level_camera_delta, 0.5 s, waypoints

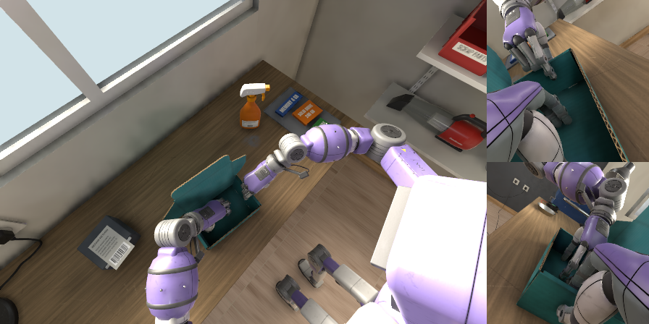R 35 733 198, -24 95 -17, -78 -30 -54, 1, tips 15 38 122, 15 64 125, 6 44 67, -10 42 60. L -74 760 116, 3 100 -2, -70 1 -72, 61, tips 15 -9 124, 21 -83 125, 4 -88 125, -12 -85 121. Base. Camera 1577, 1 92 40, 100 -1 0

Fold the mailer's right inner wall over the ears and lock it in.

R500500502491500512499t502519493i504474489m500500498r500500499 L500510499499500499485t500497500m500504501r500500500 B500500500
